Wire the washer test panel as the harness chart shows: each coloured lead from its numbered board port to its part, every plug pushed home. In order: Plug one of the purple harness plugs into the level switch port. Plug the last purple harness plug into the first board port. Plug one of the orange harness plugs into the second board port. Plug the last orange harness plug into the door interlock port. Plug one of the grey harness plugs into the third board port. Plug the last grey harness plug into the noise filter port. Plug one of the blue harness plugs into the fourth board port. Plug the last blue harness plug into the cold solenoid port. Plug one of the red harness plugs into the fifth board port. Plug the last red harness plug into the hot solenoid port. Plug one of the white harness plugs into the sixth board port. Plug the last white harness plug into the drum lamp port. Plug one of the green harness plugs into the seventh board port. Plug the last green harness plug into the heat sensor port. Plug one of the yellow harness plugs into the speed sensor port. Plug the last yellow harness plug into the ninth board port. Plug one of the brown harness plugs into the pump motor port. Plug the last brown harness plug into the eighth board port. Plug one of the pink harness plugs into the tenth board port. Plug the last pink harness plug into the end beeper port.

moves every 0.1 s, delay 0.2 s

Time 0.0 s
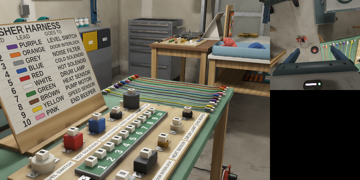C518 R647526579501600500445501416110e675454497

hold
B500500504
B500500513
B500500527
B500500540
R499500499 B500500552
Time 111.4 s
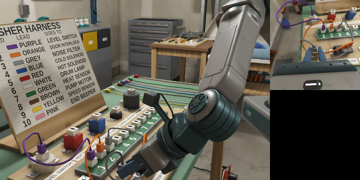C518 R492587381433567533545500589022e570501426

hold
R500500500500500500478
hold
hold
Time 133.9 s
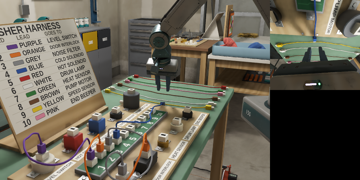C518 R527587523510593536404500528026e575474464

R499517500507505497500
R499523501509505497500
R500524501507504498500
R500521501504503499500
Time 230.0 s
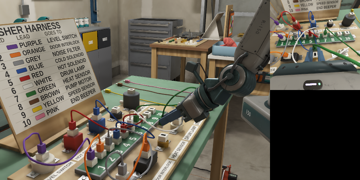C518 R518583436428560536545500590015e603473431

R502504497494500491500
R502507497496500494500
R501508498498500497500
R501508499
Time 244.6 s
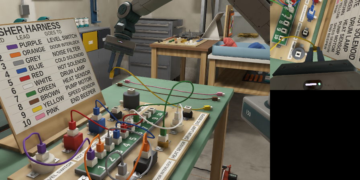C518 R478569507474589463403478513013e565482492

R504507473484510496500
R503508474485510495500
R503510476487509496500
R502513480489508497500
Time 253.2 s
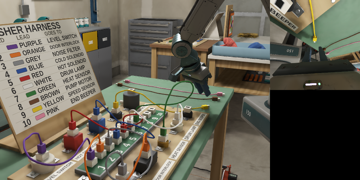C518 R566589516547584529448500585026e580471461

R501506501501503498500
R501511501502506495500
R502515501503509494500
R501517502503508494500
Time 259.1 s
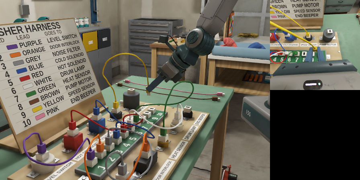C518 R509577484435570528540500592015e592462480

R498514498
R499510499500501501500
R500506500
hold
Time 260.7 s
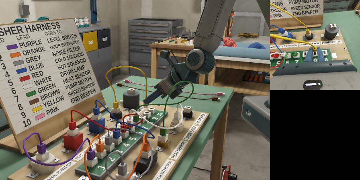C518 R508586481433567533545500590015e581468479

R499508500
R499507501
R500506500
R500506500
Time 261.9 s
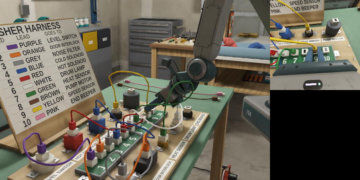C518 R509592481433566534545500589015e576472479

hold
hold
R498506501
R499501500500500498500
R500499500500500499500
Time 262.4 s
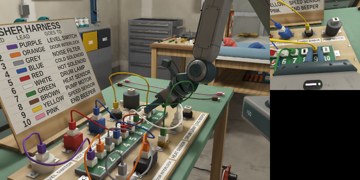C518 R509592481432566534545500589015e576472479

R500498500
hold
hold
R499503501500500500500
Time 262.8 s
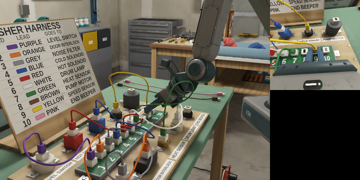C518 R509592481433567533545500589015e577472479

R499507501
R498508501
R498507501
R499505501
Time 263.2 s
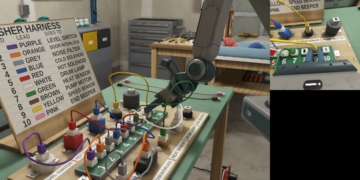C518 R509592481433566534545500589015e575472479

R500503500
R500502500
R500502500500500499512
hold
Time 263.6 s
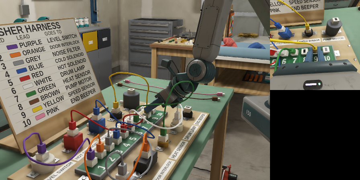C518 R509592481433566534545500589015e576472479

hold
hold
hold
R502497500
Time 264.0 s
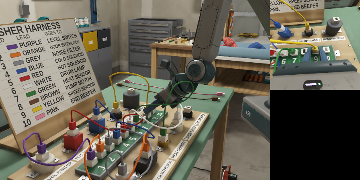C518 R509593481433567534545499589027e576472479

R504494499
R507489496
R510484494
R513478493500499500500
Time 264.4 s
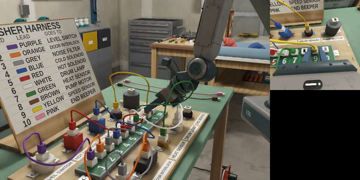C518 R510590480433567534545499589027e579470478

R515473493501498500500
R514472494503497499500
R510474496505495497497
R505477499507493496500
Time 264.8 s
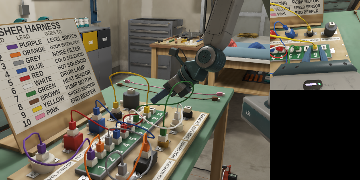C518 R516579477433566533542498591027e592463476

R500480502509491495500
R496484505511489495500
R493487507513488494500
R491488508514487494500
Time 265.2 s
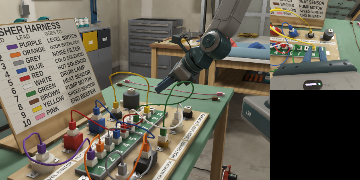C518 R517571478433566533530483594024e602459476

R491487508513487494500
R492488508513487493500
R491488508514487493500
R491487508513487494500
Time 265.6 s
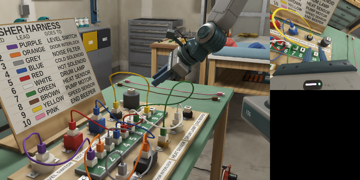C518 R513566481433566533509463592024e605458477

R491487508513487494500
R492487508513487494500
R491488507514487493500
R491488507514487493500
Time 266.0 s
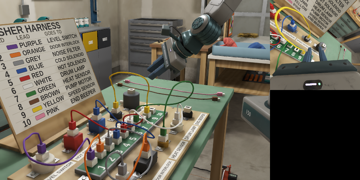C518 R509560485432565534488445583024e607457478

R491488507513487494500
R492488508513487494500
R491487508513487494500
R491488508513486493500
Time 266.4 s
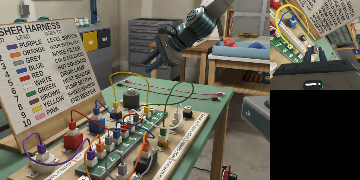C518 R506555488432565534468432566024e609457478

R491489509513486493500
R492491512513487494500
R492494516513487494500
R491500521513486493500
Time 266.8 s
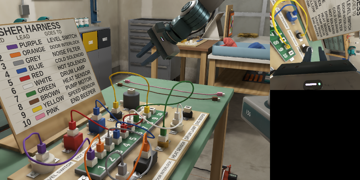C518 R502550492431565533450425544024e610457479

R491505526512486493500
R491509532512486493500
R492513537512485493500
R492516540511485493500
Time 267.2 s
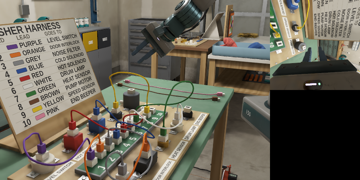C518 R498552502431566531436425518024e606457482

R492517541511486493500
R492517541511486493500
R492517541511486493500
R492517541511486493500
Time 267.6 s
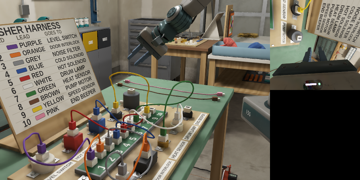C518 R495559520432568528428432491024e598460489

R492517541511485492500
R492517541511485492500
R492517541511486493500
R492518541511486493500
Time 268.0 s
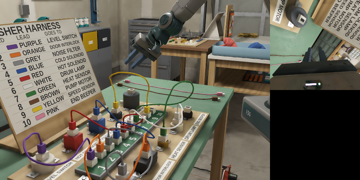C518 R491567537435572525425444465024e591466502

R492518541511485493500
R492517541511485493500
R493517542511486493500
R492517541511486493500
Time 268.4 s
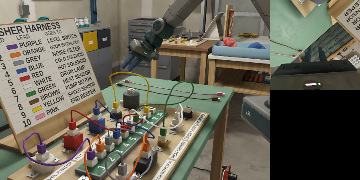C518 R488574555437574523430460441024e586473515

R492518542512486493500
R492517542512486493500
R492517541511486493500
R493516539510487493500
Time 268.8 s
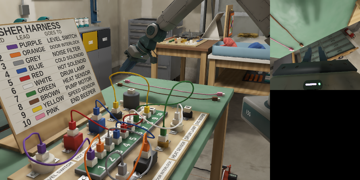C518 R484582573441577523441479422024e581483527

R494515536510488494500
R495512529508490495500
R496509522506492496500
R497506515504495498500
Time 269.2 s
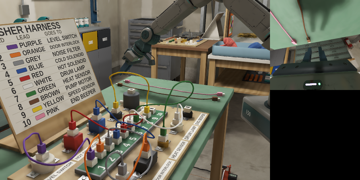C518 R482588588444579524455495411024e578494536

R499504509503497499500
R499501504
hold
hold
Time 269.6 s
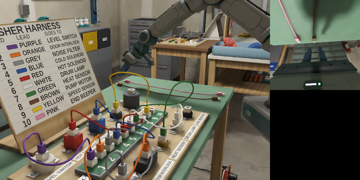C518 R481590593445580524460500408024e577497538

hold
hold
R501502500501500502500
R501504500502501504500
R501507500503502507500
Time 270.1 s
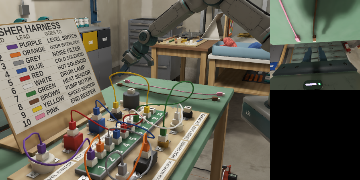C518 R481590593444579524460500408024e577497538

R500511499505503509500
R501514500505503509500
R501514499504502508500
R501514500502501505500
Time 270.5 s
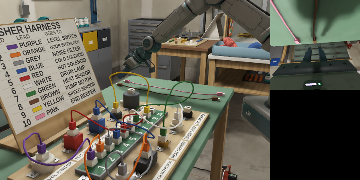C518 R481595592436570531457501410024e579499541

R500515500
R499513500
R500509499
R501505500
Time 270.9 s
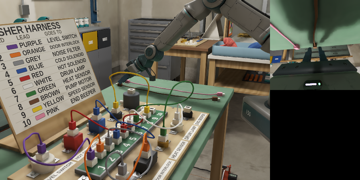C518 R481601592433567533456500410024e579503544

hold
R500500500
R500499499500500500476
hold
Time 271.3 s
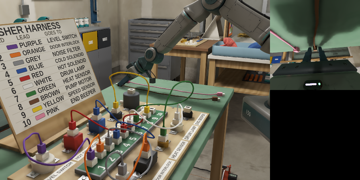C518 R481602592433567533456500410024e579503545

R500500500
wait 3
R500498500
R500495500
R500490500
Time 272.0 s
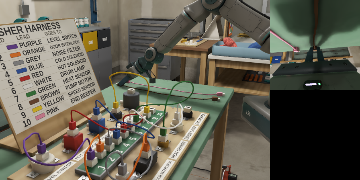C518 R481602592433567533456500410013e579503545

R500486500500501500500
R500482498499501500500
R501479495497502499500
R502477492494504498500
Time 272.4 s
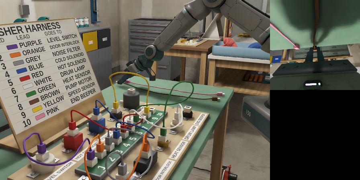C518 R481597592434567533455500411013e580499542

R502477489492506497500
R503479485490507496500
R503482482488508496500
R504483479486510495500
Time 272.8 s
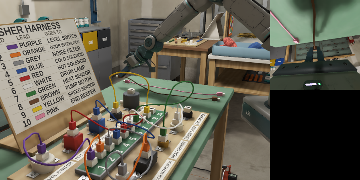C518 R482588588438572531449493414013e579491534

R504484478485511495500e490486471
R504484477485511495500
R504485477485511495500
R504485478485511495500
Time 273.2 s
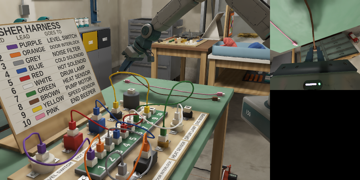C518 R484581579447581524437480425013e576485523

R504484478485510495500
R504484477485510494500
R504484477485511494500
R503484476485511495500
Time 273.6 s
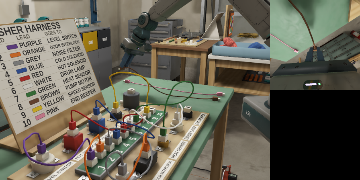C518 R486574570456589513424471442013e575482516

R504484477485510495500
R504485477484510495500
R504487476484511495500
R504490475485511495500
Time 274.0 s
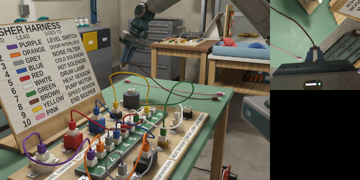C518 R487567560464593499414467462013e575480513

R504492474485510495500
R504496473485510495500
R504498473484511495500
R504500472484511495500
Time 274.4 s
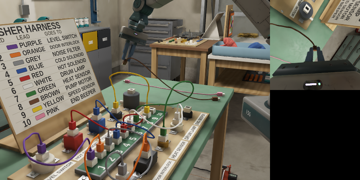C518 R489563549470594483407467483013e575479512

R505501472485511495500
R505502472485511495500
R504501472485510495500
R504501473485510495500
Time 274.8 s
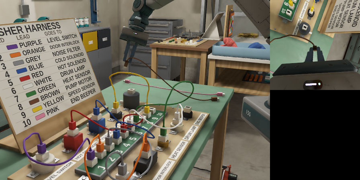C518 R491564537473590467404473506013e576479511

R504500473485511495500
R504500472485511495500
R504501473485510495500
R503505476486509496500
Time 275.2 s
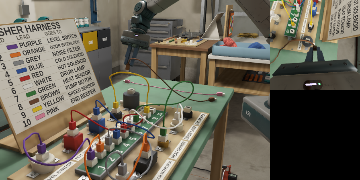C518 R493564526473584453405484526013e576478511

R503508480488508497500
R502511484491506497500
R502512488494505498500
R501513493496503499500
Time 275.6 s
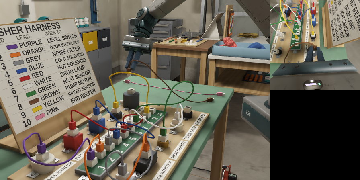C518 R494566516470575441409496540013e576478511

R501512497498502499500
R500510499
R500507499
hold
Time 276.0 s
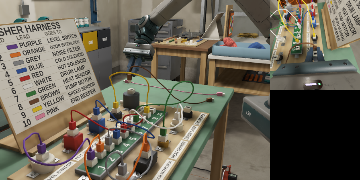C518 R494572513469573439410500544013e575480512

hold
hold
R501504503
R503509505
R504512506499500500500
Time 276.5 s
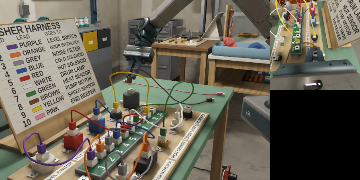C518 R495573513470573439410500544013e575480513

R504511505
R502509502500500500500
R501508500
R500507498
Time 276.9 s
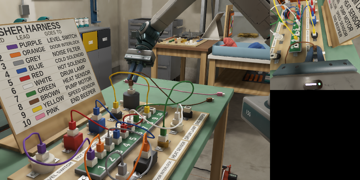C518 R496578515469572438410500544013e574482515

R500508499
R499506499
hold
R499505499501500499500
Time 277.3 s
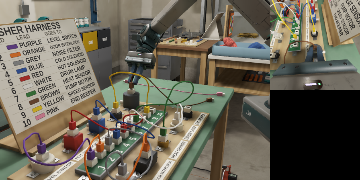C518 R496579515469572438410499544013e573483516

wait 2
R499507499
R499510499502500499500
R499513498
R498513498
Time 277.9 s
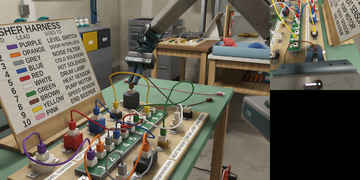C518 R496580515469572438410500544013e573483516

R499512498
hold
hold
R499506499
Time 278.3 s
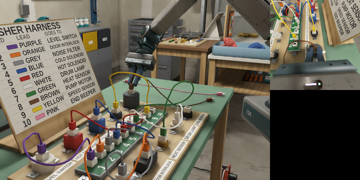C518 R496581515469572438410499544013e573484516

R500501500500500499500
R500499501
R500497501
hold
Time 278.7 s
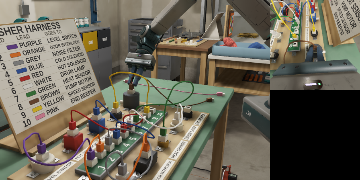C518 R496581515469572438410500544013e573484516

hold
R500499501
R500501501
R500502501
R500502501500500500512
